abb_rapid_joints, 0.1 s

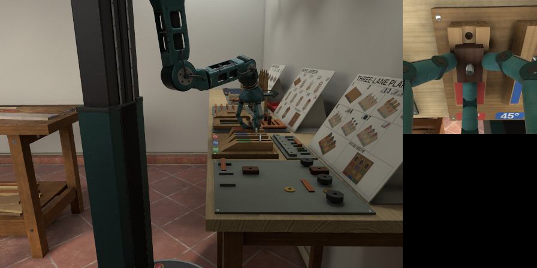R joints -44 -1 103 17 -65 153, 318 270 59, 2 0 -100, -35 -94 -1, 31, tips 0 -25 152, 21 12 152, -19 11 152. Torso joints 841. Base. Camera 356 -823 321, -21 94 -26, 98 21 -1
MoveAbsJ [-44.4,-1.1,103.4,16.7,-65.4,152.6], vmax, fine, tool0;
g_MoveTo 30.6;
Set_thumb [0.0,-24.9,152.3];
Set_index [20.7,11.9,152.1];
Set_middle [-19.1,11.0,151.7];
Set_torso [841.2];
Set_base [0.0,0.0,0.0];

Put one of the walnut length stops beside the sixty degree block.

g_MoveTo 15.5;
Set_thumb [0.0,-23.4,152.3];
Set_index [19.2,10.4,152.2];
Set_middle [-18.4,9.6,152.1];
